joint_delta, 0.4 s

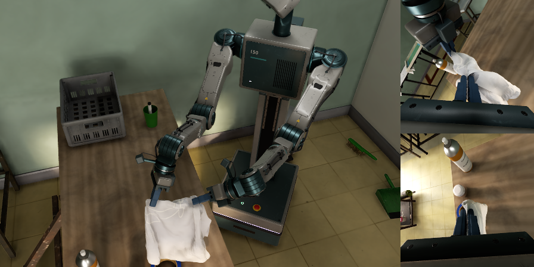R joints 69 -5 47 -12 -85 -121, 901 -214 270, 51 -14 -85, -75 -57 -35, 3. L joints 67 -12 41 45 -78 -113, 851 -73 284, 26 -80 -54, -70 23 -68, 3. Torso joints 743. Camera 1558 217 1298, -68 -27 -68, -37 93 0

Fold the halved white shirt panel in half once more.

R404528609547386488502 L429476535493392449502
